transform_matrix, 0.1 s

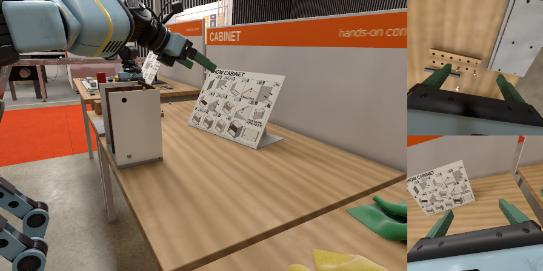R 595 -385 1082, 86 8 -50, 9 -100 0, 104. L 565 283 887, 2 -1 -100, -100 0 -2, 104. Base. Camera 255 -1039 1139, 45 83 -33, 88 -48 1
right matrix: 0.497 0.090 0.863 0.595 0.046 -0.996 0.077 -0.385 0.867 0.001 -0.499 1.082; gripper: 0.104
left matrix: -0.002 -1.000 0.017 0.565 -1.000 0.001 -0.010 0.283 0.010 -0.017 -1.000 0.887; gripper: 0.104
base: 0.000 0.000 0.000

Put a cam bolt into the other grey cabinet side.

right matrix: 0.496 0.090 0.863 0.594 0.046 -0.996 0.077 -0.386 0.867 0.001 -0.499 1.082
left matrix: -0.002 -1.000 0.017 0.564 -1.000 0.002 -0.010 0.282 0.010 -0.017 -1.000 0.887
base: -0.001 0.020 0.000
